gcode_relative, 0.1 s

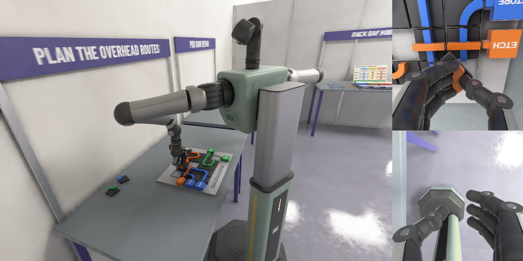R 279 -457 963, -4 -4 -100, -62 -78 5, 26, tips 0 -23 145, 23 21 146, 0 21 146, -23 21 146. L 313 296 898, 2 -4 -100, -46 89 -4, 6, tips 0 10 144, 23 -6 145, 0 -14 146, -23 -7 146. Base. Camera -557 706 1550, 77 -48 -41, -55 -83 -6

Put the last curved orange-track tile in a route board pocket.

T1 G91 G1 X0.0 Y0.0 Z0.0 A0.0 B0.0 C0.0 S26.1
T2 G91 G1 X6.8 Y-25.7 Z-2.6 A-0.2 B-0.5 C-9.5 S0.0
